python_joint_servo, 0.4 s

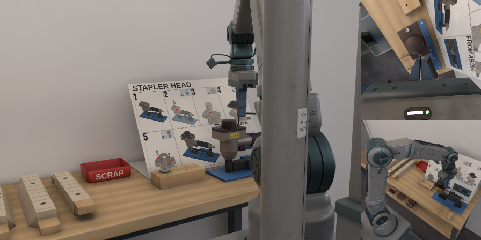R joints 15 14 -15 102 4 64 79, 465 -209 182, -1 0 -100, 94 -34 -1, 3. Torso joints 416. Camera -392 457 355, 87 -47 -18, -48 -88 -3
arm.servo_j([0.259, 0.247, -0.255, 1.789, 0.064, 1.124, 1.383])
arm.gripper.move(0.003)
torso.move(0.416)

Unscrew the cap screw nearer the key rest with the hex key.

arm.servo_j([0.356, 0.258, -0.133, 1.767, 0.035, 1.126, 0.525])
arm.gripper.move(0.000)
